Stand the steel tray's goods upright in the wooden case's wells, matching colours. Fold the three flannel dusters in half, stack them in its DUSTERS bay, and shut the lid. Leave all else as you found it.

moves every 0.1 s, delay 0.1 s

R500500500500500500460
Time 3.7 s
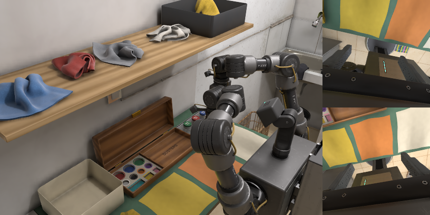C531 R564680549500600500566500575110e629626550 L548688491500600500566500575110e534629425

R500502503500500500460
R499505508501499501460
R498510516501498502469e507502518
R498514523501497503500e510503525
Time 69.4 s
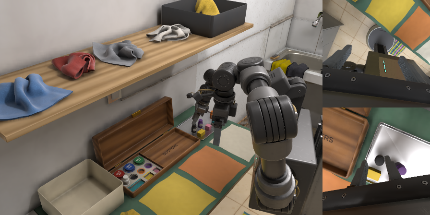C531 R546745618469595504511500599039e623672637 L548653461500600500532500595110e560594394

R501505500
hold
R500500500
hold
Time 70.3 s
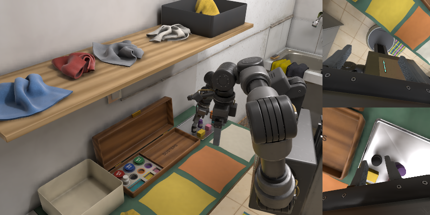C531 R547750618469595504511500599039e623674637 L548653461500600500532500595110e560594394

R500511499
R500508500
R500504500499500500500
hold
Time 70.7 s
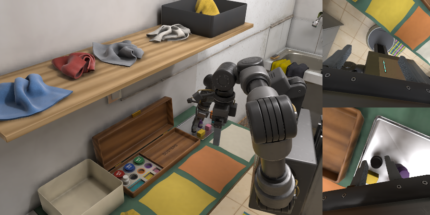C531 R546753618469595503511500599039e623675637 L548653461500600500532500595110e560594394

hold
hold
R500499500500500500478
hold
hold
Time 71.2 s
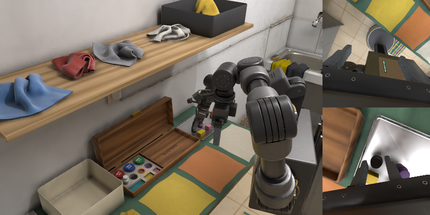C531 R547753618469595503511500599030e623675637 L548653461500600500532500595110e560594394

hold
hold
R500500500500500500494
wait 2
R500495500
R500488500
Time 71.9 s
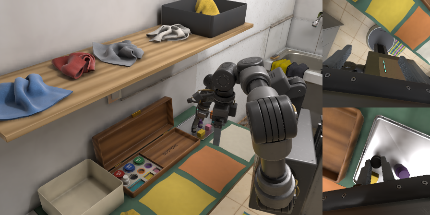C531 R547753618469595503511500599022e623675637 L548653461500600500532500595110e560594394

R499481498
R498476496
R494479493
R490484489
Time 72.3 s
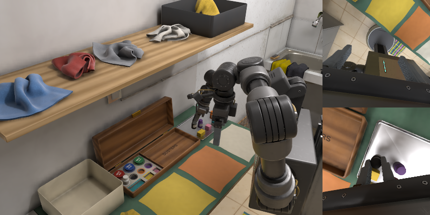C531 R545744617469595503511501599022e622672637 L548653461500600500532500595110e560594394

R484491484
R478495478e471489495
R473498472
R469499467
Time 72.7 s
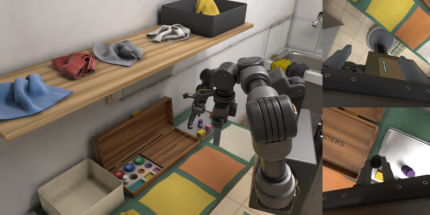C531 R537741608469595503511500599022e610667634 L548653461500600500532500595110e560594394

R466500464
R466500464
R467500464e455491480
R466499463
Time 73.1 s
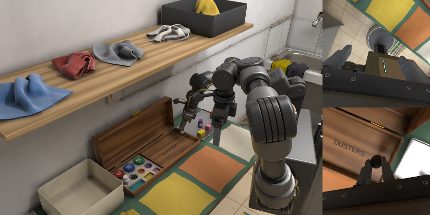C531 R522742592470595503511500599022e590665627 L548653461500600500532500595110e560594394

R466499463
R467500462
R468499462
R467499462
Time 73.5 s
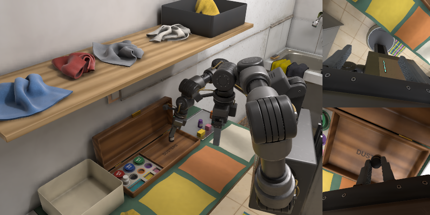C531 R508741576470595503511500599022e572663615 L548653461500600500532500595110e560594394

R468499462
R469500462e466496464
R469500461
R469499461
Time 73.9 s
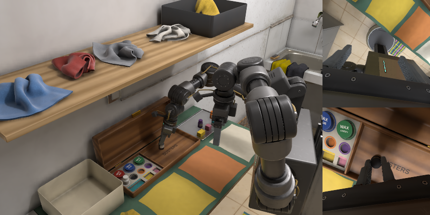C531 R495741559470595503511500599022e557662599 L548653461500600500532500595110e560594394

R470499461
R470500461
R470500460
R470499460
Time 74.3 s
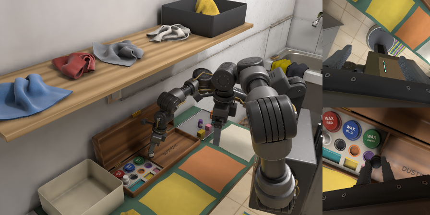C531 R483741545470595503511500599022e548663586 L548653461500600500532500595110e560594394

R471499461e481500451
R473500464e485499452
R476500468
R479500473
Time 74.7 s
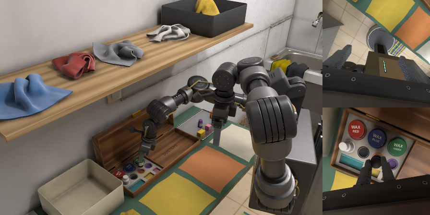C531 R470741527470595503511500599022e539664560 L548653461500600500532500595110e560594394

R484503480
R489506486
R495508492
R498509497
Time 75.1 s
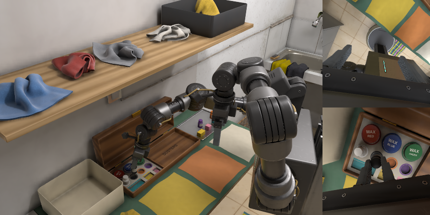C531 R465744520470595503511500599022e537667550 L548653461500600500532500595110e560594394

hold
R500502501
hold
hold
hold
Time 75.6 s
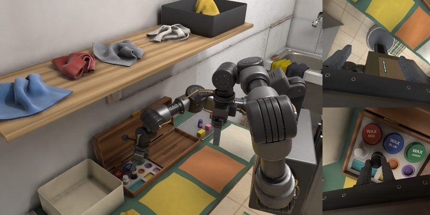C531 R465745520469595503511500599022e537668550 L548653461500600500532500595110e560594394

R500502500
R500504500
R500505500
R500505500
R500505500
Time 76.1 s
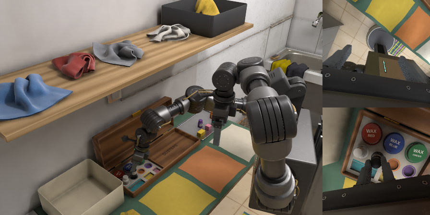C531 R465747520469595503511500599022e536670550 L548653461500600500532500595110e560594394

R500504500
R500504500
R501505500
R501505500
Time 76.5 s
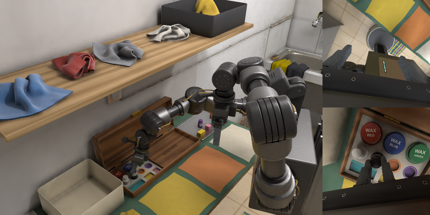C531 R465749520469595503511500599022e536671550 L548653461500600500532500595110e560594394

R500505500
R500505500
R500505500
R500505500
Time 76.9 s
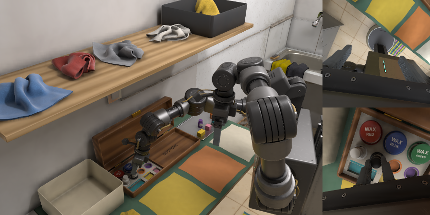C531 R465752520469595503511501599022e536673550 L548653461500600500532500595110e560594394

R500505500
hold
hold
R500500500 L500501500
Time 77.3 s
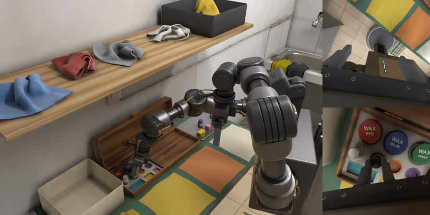C531 R465753520469595503511500599022e536673550 L548653461500600500532500595110e560594394

hold
hold
hold
R500500500500500500510
R500500500500500500506
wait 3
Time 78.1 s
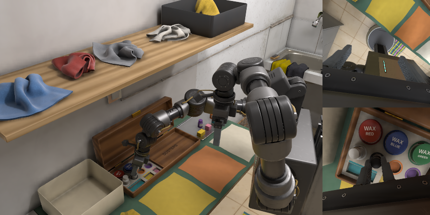C531 R465753520469595503511500599022e536673549 L548653461500600500532500595110e560594394

hold
hold
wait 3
R500495500
R501489500
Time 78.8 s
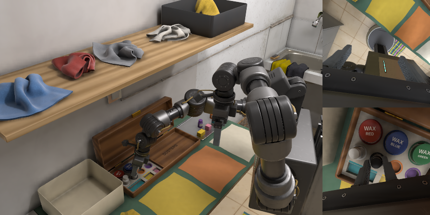C531 R465753520469595503511500599028e536673549 L548653461500600500532500595110e560594394

R502484503
R505483506
R508486511
R512490517
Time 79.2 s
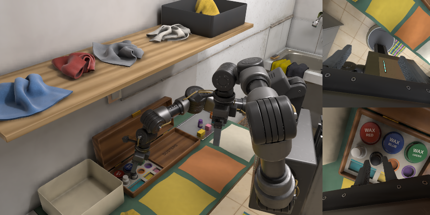C531 R466746521469595503511500599028e537668554 L548653461500600500532500595110e560594394

R518496525
R523499531500501499500
R526500536e513495544
R528500540500501499500e517495547
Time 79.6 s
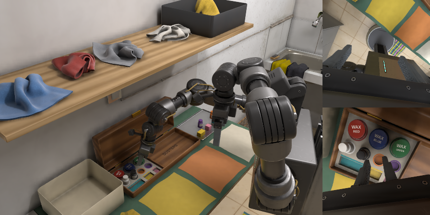C531 R474744533470595503512500599028e541666571 L548653461500600500532500595110e560594394

R530500541500501499500e520496547
R530500541500501499500e522498545
R530500541500501499500e524498543
R530500541500501499500e526499541
